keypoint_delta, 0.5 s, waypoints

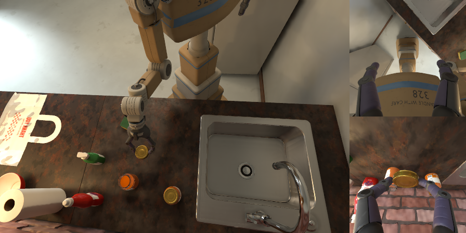R -218 743 144, -5 85 -52, 99 0 -11, 54, tips 0 -40 146, 0 30 146. L 223 390 543, 0 100 0, -78 0 -63, 126, tips 0 75 146, 0 -74 147. Camera 879, -10 92 37, 99 10 0

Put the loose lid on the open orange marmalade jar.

R434497407517499495488500502t500517497i500476493 L500500500501500499501500499
